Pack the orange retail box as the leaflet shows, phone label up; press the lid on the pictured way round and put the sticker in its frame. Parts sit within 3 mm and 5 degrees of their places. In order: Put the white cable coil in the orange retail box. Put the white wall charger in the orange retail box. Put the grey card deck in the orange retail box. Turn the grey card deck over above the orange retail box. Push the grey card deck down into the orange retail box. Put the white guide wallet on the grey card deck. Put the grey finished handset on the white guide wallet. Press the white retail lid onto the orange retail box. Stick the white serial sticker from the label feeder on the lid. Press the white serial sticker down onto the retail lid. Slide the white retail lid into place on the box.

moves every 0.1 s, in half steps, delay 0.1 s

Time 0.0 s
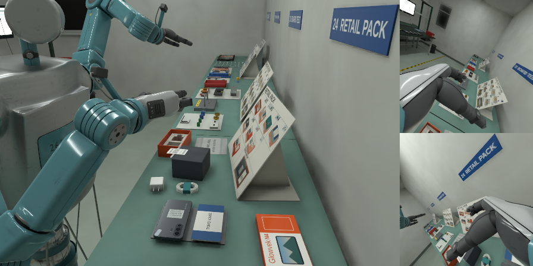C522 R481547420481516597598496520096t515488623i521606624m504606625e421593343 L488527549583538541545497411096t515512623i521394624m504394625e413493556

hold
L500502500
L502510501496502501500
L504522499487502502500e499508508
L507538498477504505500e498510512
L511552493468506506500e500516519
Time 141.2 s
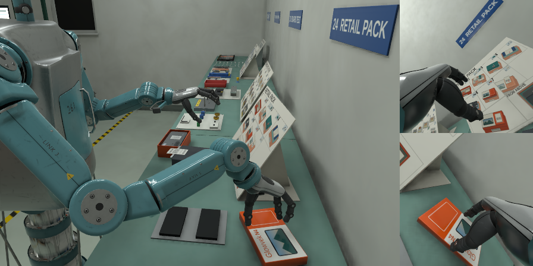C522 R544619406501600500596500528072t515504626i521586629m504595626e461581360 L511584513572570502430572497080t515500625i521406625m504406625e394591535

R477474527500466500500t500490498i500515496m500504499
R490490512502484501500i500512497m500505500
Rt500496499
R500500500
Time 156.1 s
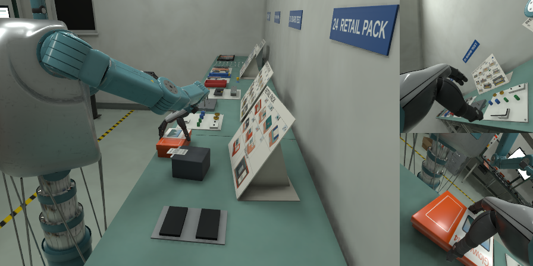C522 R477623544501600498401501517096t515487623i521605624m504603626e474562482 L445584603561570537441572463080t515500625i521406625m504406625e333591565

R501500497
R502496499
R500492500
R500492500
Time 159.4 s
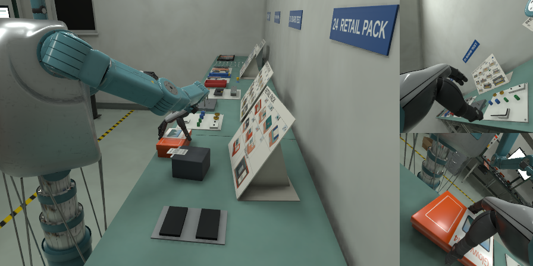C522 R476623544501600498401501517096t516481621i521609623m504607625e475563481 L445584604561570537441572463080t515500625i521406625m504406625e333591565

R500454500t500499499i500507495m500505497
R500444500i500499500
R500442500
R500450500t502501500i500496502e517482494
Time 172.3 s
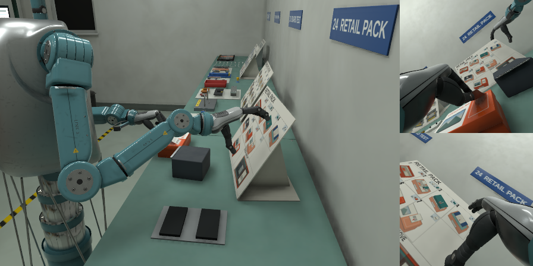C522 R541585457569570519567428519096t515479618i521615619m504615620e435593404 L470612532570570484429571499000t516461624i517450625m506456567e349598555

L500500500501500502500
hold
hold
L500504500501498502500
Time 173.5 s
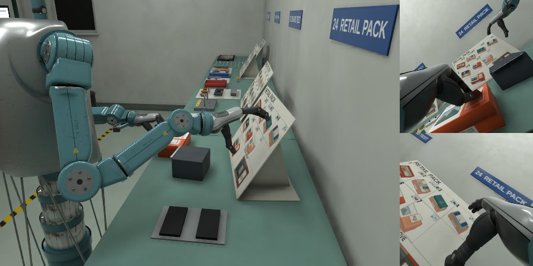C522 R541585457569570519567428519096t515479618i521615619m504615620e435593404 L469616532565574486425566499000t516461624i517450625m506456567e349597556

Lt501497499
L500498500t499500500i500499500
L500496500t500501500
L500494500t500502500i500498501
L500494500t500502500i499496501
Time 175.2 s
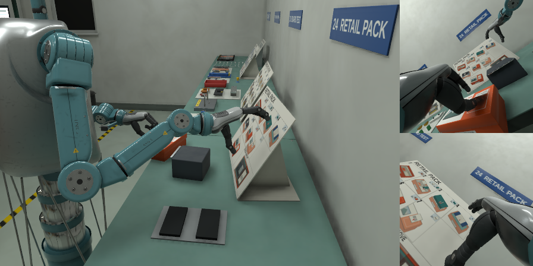C522 R541585457569570519567428519096t515479618i521615619m504615620e435593404 L458614529565574486425566499013t515475624i516439625m506456574e338597554

Lt500498500
Lt500498500
hold
Lt500498500
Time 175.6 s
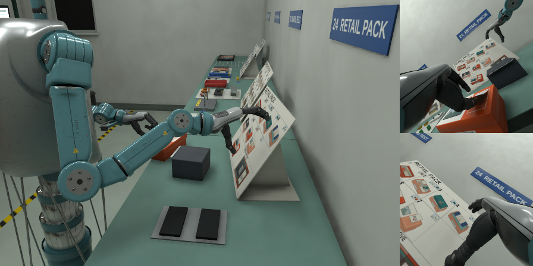C522 R541585457569570519567428519096t515479618i521615619m504615620e435593404 L458614529565574486425566499011t516473624i516439625m506456574e338597554

hold
Lt499499500
L489500504
L466500517
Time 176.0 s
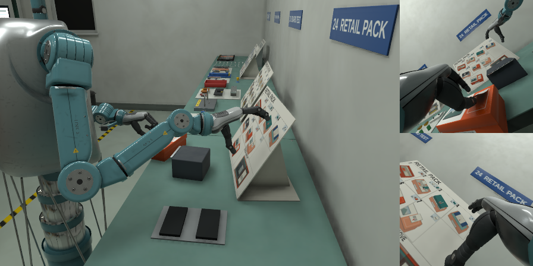C522 R541585457569570519567428519096t515479618i521615619m504615620e435593404 L458614529565574486425566499009t516472624i516439625m506456574e338597554

L455500522
L471500513
hold
hold
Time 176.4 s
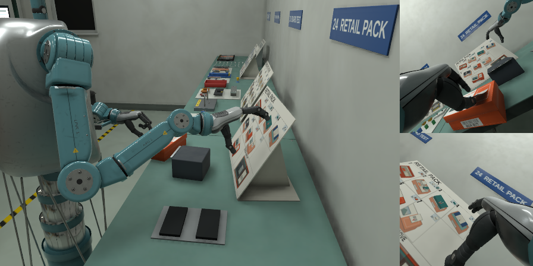C522 R541585457569570519567428519096t515479618i521615619m504615620e435593404 L451614532565574486425566499009t515471624i516439625m506456574e331594556

hold
Lt500501500
L500500500501504497500
L497500499502516489500
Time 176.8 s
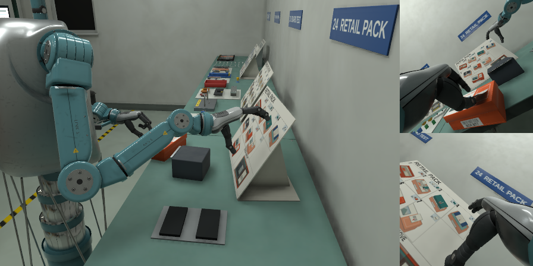C522 R541585457569570519567428519096t515479618i521615619m504615620e435593404 L451614532565574486425566499009t515471624i516439625m506456574e331594556

L497500499504526482500
L496500499503530480500
L496500499503530478500
L496500499503530478500
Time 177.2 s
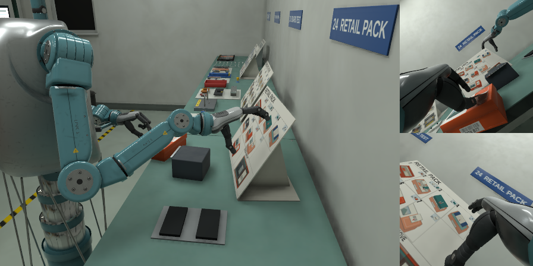C522 R541585457569570519567428519096t515479618i521615619m504615620e435593404 L451613532570567477434574512009t515472624i516439625m506456574e333590566

L496502499504524482500
L496502501503514490500
hold
L500500500
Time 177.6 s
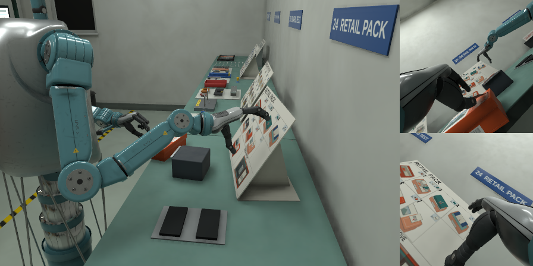C522 R541585457569570519567428519096t515479618i521615619m504615620e435593404 L450613531574559466447581524009t515472624i516439625m506456574e336586574

hold
hold
hold
hold
hold
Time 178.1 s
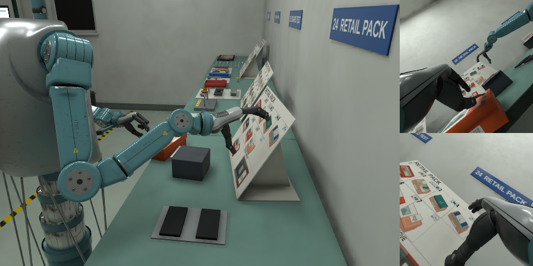C522 R541585457569570519567428519096t515479618i521615619m504615620e435593404 L450613531573559466447581525009t515472624i516439625m506456574e337586575

Lt500499500i500503500
Li500504500
hold
Li500504500
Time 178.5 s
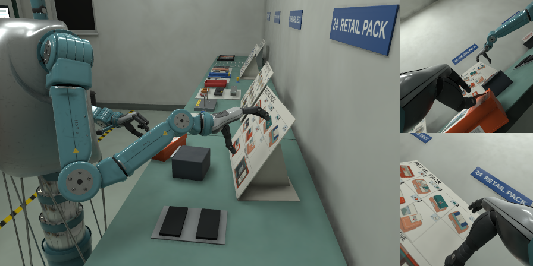C522 R541585457569570519567428519096t515479618i521615619m504615620e435593404 L450613531574559466447581525007t515472624i516442625m506456574e337586575

Li500504500
Li500504500
Li500505500
Lt500498500i500502500
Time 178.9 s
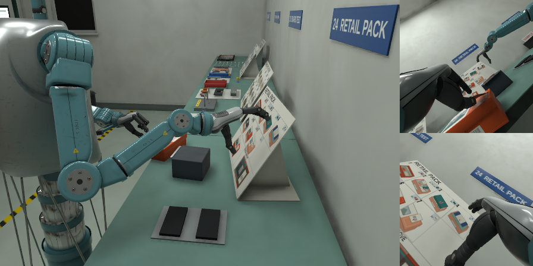C522 R541585457569570519567428519096t515479618i521615619m504615620e435593404 L450613531574559466447581525005t515471624i516446625m506456574e337586575

Lt501494499i501504498m500500498
Lm500500497
Lt500494499i500503499m500500497
Li500502500m500500497
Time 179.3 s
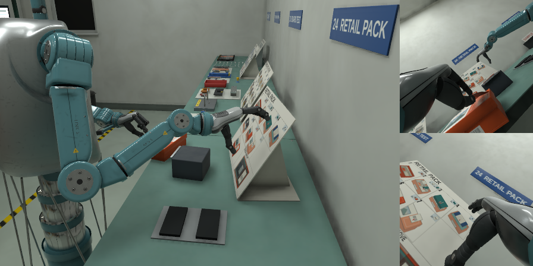C522 R541585457569570519567428519096t515479618i521615619m504615620e435593404 L450613531574559466447581525000t516467624i517450624m506456572e337586575

Lm500500497
Lt500498500m500500497
Lt500497499i500502499m500500497
hold
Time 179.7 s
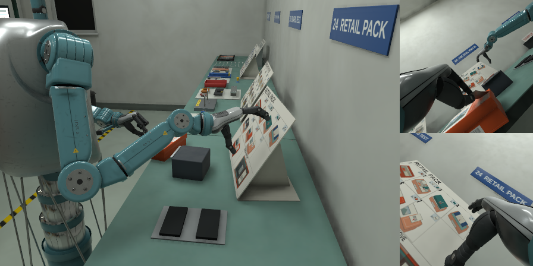C522 R541585457569570519567428519096t515479618i521615619m504615620e435593404 L450613531574559466447581525000t515465624i517451624m506456568e337586575

hold
Lt500498500m500500499
hold
hold
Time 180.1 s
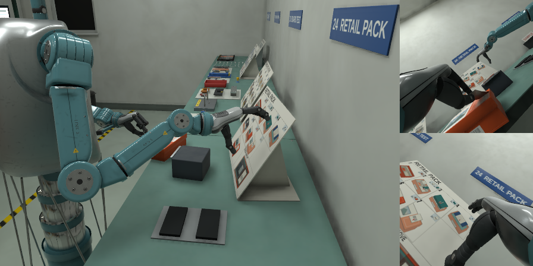C522 R541585457569570519567428519096t515479618i521615619m504615620e435593404 L450613531573559466447581525000t515464623i517451624m506456567e337586575

Rt501500500
Rt522512504i501506497m500504499
Rt552545499i502513493m500513497
Rt561578482i504523484m500529490
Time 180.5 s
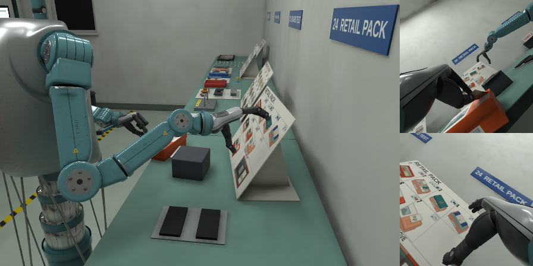C522 R541585457569570519567428519096t527484620i522618617m504618620e435593404 L450613531574559466447581525000t515464624i517451624m506456566e337586575

Rt535598460i504518486m500529487
Rt497585456i503511490m500523485
Rt475554471i502505494
Rt485520489i500503497m500504496
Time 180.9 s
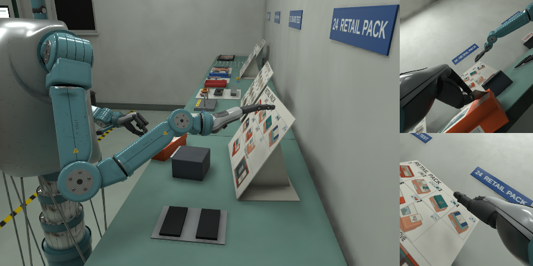C522 R541585457569570519567428519041t575588581i526639602m504651605e435593404 L450613531574559466447581525000t515464624i517451624m506456566e337586575

Rt491502502i496488511m500488510
Rt493484511i490456526m499445523
Rt483471513i492424526m500404501
Rt473459505i495427513m502410465
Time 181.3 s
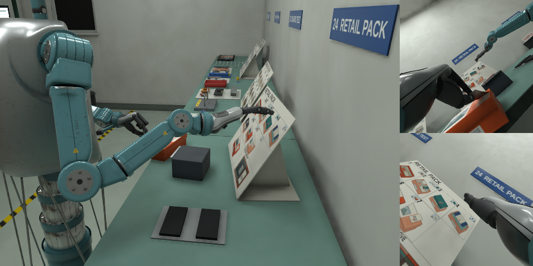C522 R541585457569570519567428519010t557592585i519615620m503619623e435593404 L450613531574559466447581525000t515464624i517451624m506456566e337586575

Rt470459494i500448499m503446450
Rt478471494
Rt487486496
Rt494494498i500497499m500499496
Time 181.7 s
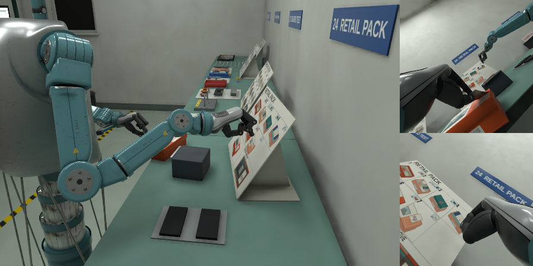C522 R541585457569570519567428519000t526548583i517550625m506544577e435593404 L450613531574559466447581525000t515464624i517451624m506456566e337586575

R493500505498494501500t497497498i500499500 L500496500
R471500521487478500500 L500488500
R445500537478460497500i500499500 L500482500
R428502549473448497500 L500480500
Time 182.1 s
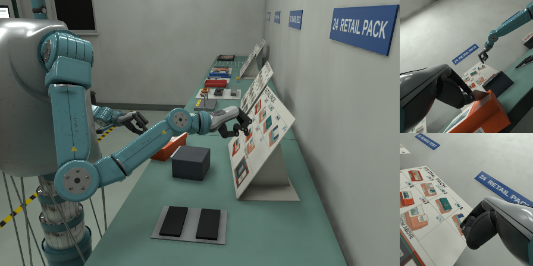C522 R536585460567571522564430530000t521545581i517549625m506543574e435591399 L450612531573559466447581525000t515464624i517451624m506456566e337586575

R418506557474444499500 L500478500
R414512563478446499500i500499500 L500478500
R414516563485450499500 L502480499500498500500
R413518561489454500500 L509482495501492502500
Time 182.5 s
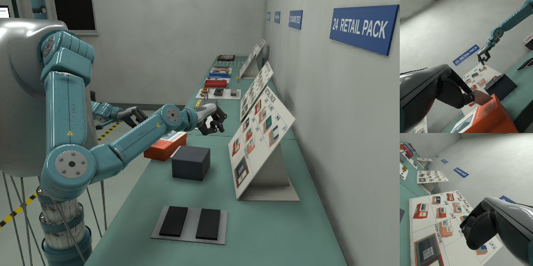C522 R518587472558574534544437564000t521544581i517548625m506543574e439575381 L450607531573559466447581525000t515464624i517451624m506456566e336585577

R413520561494458500500 L516484492503488503500
R415524560499462503500 L519488489504484505500
R417528559501466504500 L524492489505482507500
R416532557506472504500 L525496487505480509500
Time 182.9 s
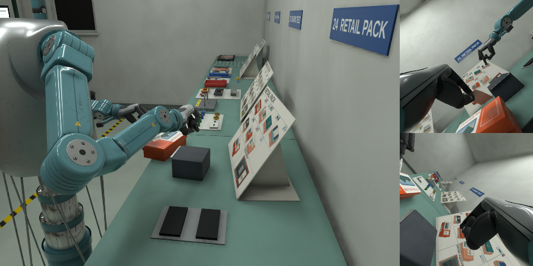C522 R499592485546576546523439576000t521544581i517548624m506543574e445568377 L453604530574562475442579521000t515464624i517451624m506456566e337587573

R418534557508476506500 L526496489506480506500
R419536559512480509500 L524496489506480506500
R419540559515486512500 L522496490505482507500i500502500
R420544556516492515500
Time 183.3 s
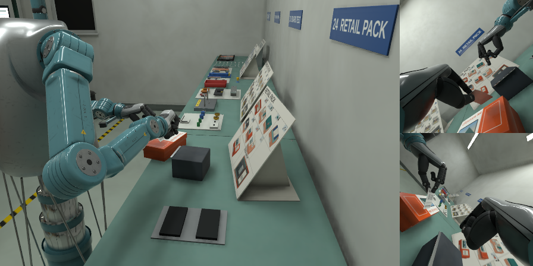C522 R481599498534574558514435575000t521544581i517548624m506543574e443574382 L459603528574567488435574515000t515464624i517451624m506456566e339594562

R424544555517494517500 Lt500498499i500503499
R435540549516498515500 Lt501497499i501504499
R451530535513500512500
R473516518 Lt500496499
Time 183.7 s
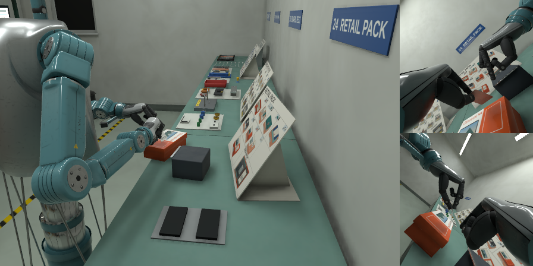C522 R465608509524570567520429567000t521544581i517548624m506543574e431585391 L460603528573567490434574514000t515464624i517452625m506456566e340596558

R491506505501498504500 Lt500495499
Lt500494499i500504499
hold
hold
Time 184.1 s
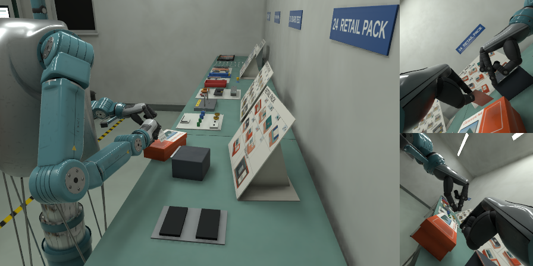C522 R463609510522570568521428566000t521544581i517548624m506543574e429587392 L460603528573567490434574514000t515464624i517452625m506456566e340596558

hold
R502498499
hold
R501500497
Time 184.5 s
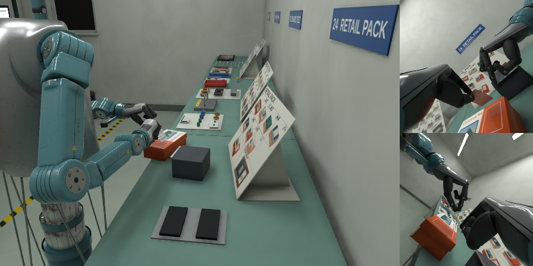C522 R463609510522570568521428566000t521544581i517548624m506543574e429587392 L460603528573567490434574514000t515463624i517451625m506456566e340596558

hold
R500500500
hold
L502506499498500494500
L502514499495502485500
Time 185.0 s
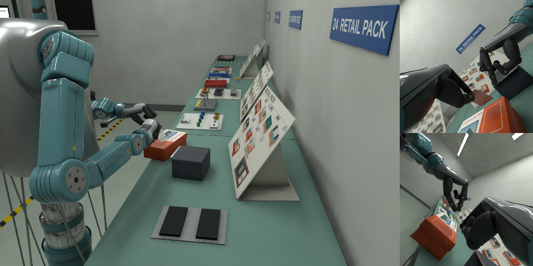C522 R463609510522570568521428566000t521544581i517548624m506543574e429586392 L460603528574567490434574514000t515463624i517451625m506456566e340596558

L502518499491506480500
L502520499491506480500
L498522501493504487500
L494522502498502494500
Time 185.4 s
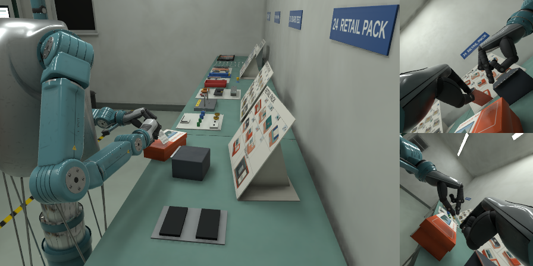C522 R463609510522570568521428566000t521544581i517548624m506543574e429586392 L461607527581556484445583511000t515463624i517451625m506456566e339597554

L491520503501500502500
L489514506505500509500
L489510506507500514500
L489510506509500518500
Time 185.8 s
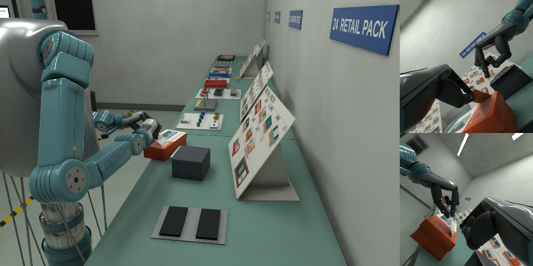C522 R463609510522570568521428566000t521544581i517548624m506543574e429586392 L458611528580559485443581513000t515463624i517451625m506456566e337597554

L492508503505500513500
L496504501502500506500
hold
hold
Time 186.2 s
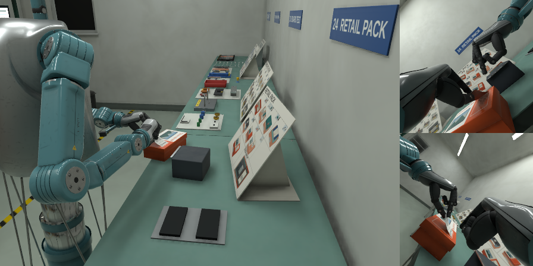C522 R463609510522570568521428566000t521544581i517548624m506543574e429586392 L457612529575565487437576515000t515463624i517451625m506456566e337595558

L498504501500498500500
L496508501
L496512501500498500500
L496512501
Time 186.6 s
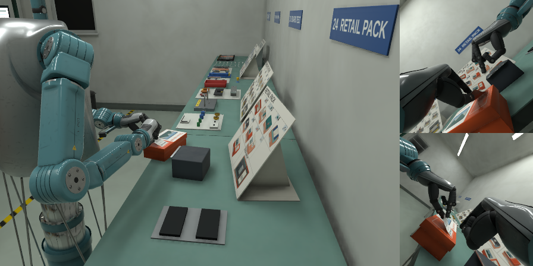C522 R463609510522570568521428566000t521544581i517548624m506543574e429586392 L456613529575565487437576515000t515463624i517451625m506456566e336595557

L496512501
L498512501501500502500
hold
L501502502
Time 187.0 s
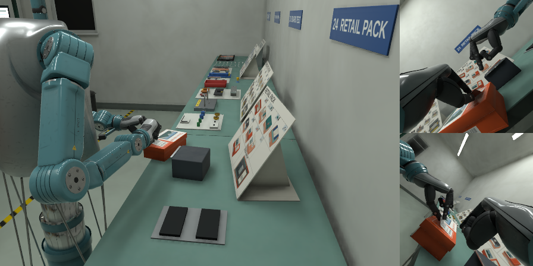C522 R463609510522570568521428566000t521544581i517548624m506543574e429586392 L456616529574566488436575515000t515463624i517451625m506456566e335596556

hold
hold
R505510515
R510520533
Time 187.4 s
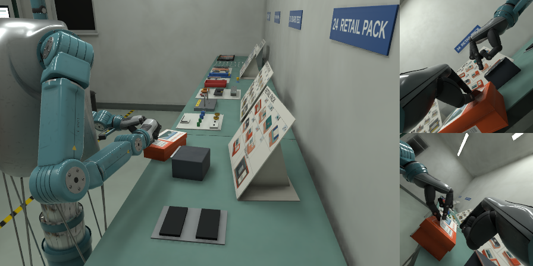C522 R463609510522570568521428566000t521544581i517548624m506543574e429586392 L456616529574566488436575515000t515463624i517451625m506456566e335595556

R510524541 L500502500
R509524537500502500500
R508524527 L500500500
R506524517
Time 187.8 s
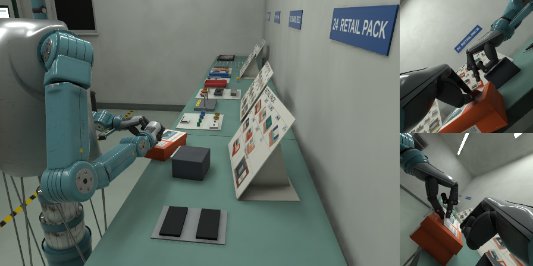C522 R465614518522570568522428566000t521544581i517548624m506543574e430591400 L456616529574566488436575515000t515463624i517451625m506456566e335596556

R503522508
R501518504
R500516500
R500514500
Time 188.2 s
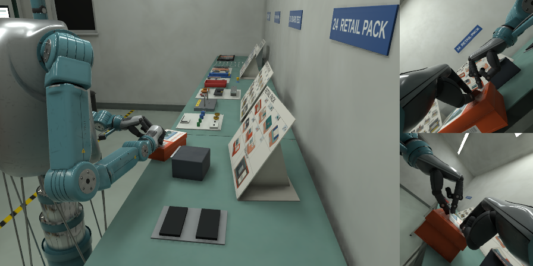C522 R466619520522570568522428566000t521544581i517548624m506543574e430593403 L456616529574566488436575515000t515463624i517451625m506456566e335596556

R500510500
hold
hold
Ri500499500 L500498500t501498499i501502499
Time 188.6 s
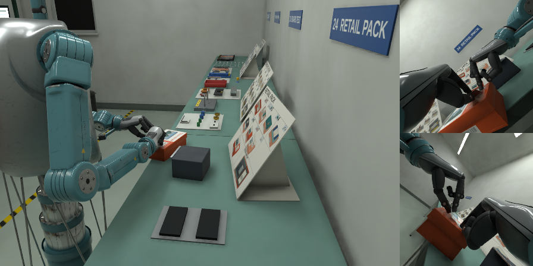C522 R466620520522569569522428566000t521544581i517548625m506543574e430593403 L456616529574566488436575515000t515463624i517451625m506456566e335595556

Lt501500500i500501500
L500496500t500501500i500499500
L499496503t500502500i499498500
L495496504t500503500i500497500
